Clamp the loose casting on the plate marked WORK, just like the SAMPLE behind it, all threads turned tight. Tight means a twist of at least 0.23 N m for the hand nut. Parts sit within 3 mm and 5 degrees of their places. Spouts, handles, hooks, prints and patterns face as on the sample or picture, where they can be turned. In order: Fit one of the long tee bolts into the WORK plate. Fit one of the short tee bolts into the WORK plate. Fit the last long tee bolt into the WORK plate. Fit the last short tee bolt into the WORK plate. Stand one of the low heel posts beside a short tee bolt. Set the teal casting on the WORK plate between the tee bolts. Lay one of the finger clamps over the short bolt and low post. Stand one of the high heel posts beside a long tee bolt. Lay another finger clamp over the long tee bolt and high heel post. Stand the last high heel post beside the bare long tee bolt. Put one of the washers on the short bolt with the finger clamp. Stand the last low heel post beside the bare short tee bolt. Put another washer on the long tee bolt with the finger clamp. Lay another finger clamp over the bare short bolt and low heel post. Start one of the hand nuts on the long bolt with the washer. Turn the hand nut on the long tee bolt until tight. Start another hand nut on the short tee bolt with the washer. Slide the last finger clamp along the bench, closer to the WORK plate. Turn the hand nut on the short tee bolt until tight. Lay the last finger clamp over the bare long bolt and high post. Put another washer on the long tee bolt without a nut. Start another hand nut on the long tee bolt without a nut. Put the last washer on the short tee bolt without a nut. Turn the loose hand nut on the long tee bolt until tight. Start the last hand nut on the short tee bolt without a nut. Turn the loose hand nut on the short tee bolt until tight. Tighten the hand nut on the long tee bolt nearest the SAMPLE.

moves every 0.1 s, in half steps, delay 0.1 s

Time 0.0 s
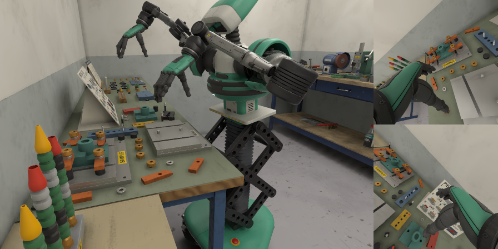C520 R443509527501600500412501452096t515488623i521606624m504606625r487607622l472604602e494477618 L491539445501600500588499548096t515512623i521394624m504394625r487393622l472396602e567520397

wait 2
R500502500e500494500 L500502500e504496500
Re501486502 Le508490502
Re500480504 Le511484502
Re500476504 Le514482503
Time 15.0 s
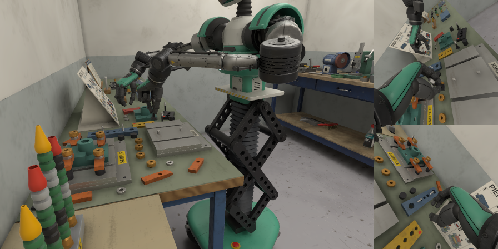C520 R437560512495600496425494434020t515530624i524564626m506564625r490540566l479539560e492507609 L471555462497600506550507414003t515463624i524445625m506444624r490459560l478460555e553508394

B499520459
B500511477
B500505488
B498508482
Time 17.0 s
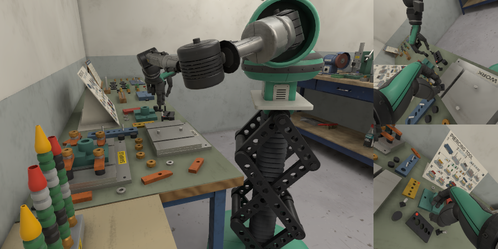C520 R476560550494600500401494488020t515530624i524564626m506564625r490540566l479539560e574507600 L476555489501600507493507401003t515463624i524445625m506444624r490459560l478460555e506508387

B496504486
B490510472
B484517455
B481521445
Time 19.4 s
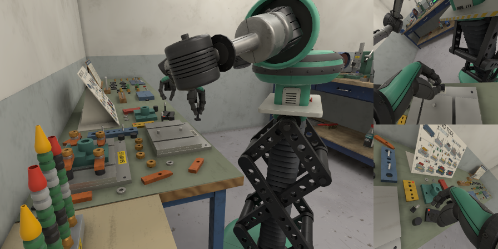C520 R476562530495600503410494544020t515530624i524564626m506564625r490540566l479539560e570518564 L515565468510600502426508434002t515463624i524446625m506444624r490459560l478460555e504508373

R484536482501512502500 L505558497498520497500e490520525
R498528497 L502536503500512500500
R503518501498502501500 L502520503
R502508499 L502510499498502501500
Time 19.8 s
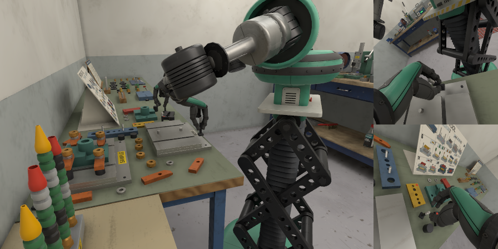C520 R473568526495600504414493551020t515530624i524564626m506564625r490540566l479539560e567521560 L516576467511599500418509444002t515463624i524446625m506444624r490459560l478460555e503512377

R500502500 L499504498
L498500501500500500500
R500502500
L500498500
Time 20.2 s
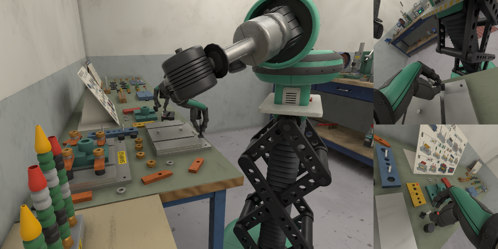C520 R473569526494600504414493551020t515530624i524564626m506564625r490540566l479539560e568521560 L516577467511599499418509444002t516463624i524446625m506444624r490459560l478460555e503512377

hold
R500500500 L500500500500498500500
R501512502500502500500 L493506500497490502500
R500524504 L484510498495482503500
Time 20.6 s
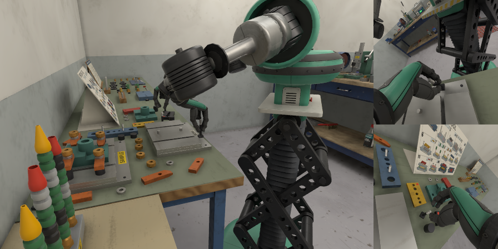C520 R473570526494600504414493551020t515530624i524564626m506564625r490540566l479539560e568521560 L516578467511599499419508441002t516463624i524446625m506444624r490459560l478460555e503512377

R502530506 L489510498497486502500
R502530506500502500500 L497508499
R502534503 L500506500
R501536502 L500504500
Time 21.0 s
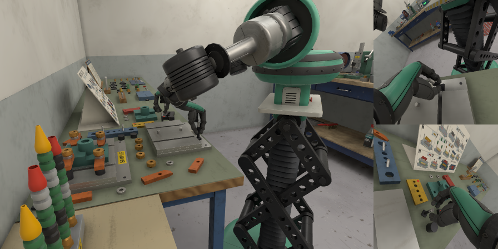C520 R473578527495600504415494552020t515530624i524564626m506564625r490540566l479539560e569524559 L514580467510599498423506436002t516462624i524446625m506445624r490459560l478460555e504512376

R500532500 L497502499
R500524500t500503500i500496500m500497500 L494500499
R500518500t500505500i500494500m500495500 L493500497
R500510500t500505500m500495500 L493500497
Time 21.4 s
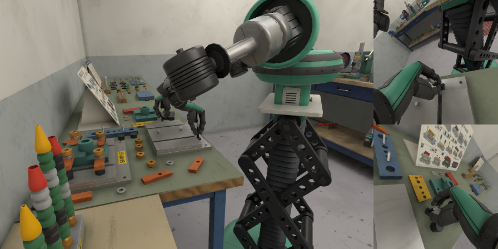C520 R473583527495600504415494552014t515532624i524561626m506562625r490540566l479539560e569526558 L513580466510599498423506436002t516462623i524446625m506445624r490459560l478460555e504512376

R500504500t500502499i500498499m500499499 L493500497
R500502500t500504499i500497499m500498499r500501498l500500498 L493500497
Rt500503500i500495500m500495500r500501500l501500500 L494500499
Rm500496501 L496500500
